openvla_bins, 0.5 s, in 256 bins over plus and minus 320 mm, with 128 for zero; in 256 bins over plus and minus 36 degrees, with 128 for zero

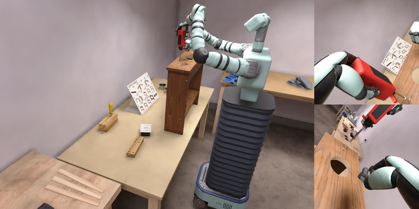R 220 -405 1700, -25 92 29, -72 3 -69, 0, tips 29 54 86, 17 35 54, 5 34 53. L 166 -452 1466, -11 83 54, 72 45 -54, 36, tips 12 -14 105, 17 -63 105, 3 -63 105. Base. Camera 1787, 4 -88 -47

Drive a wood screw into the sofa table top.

128 128 128 128 128 128 0 128 128 128 128 128 128 128 128 128 128 129 129 128 128 128 69 128 128 128 128 128 128 128 128 128 128 128 128
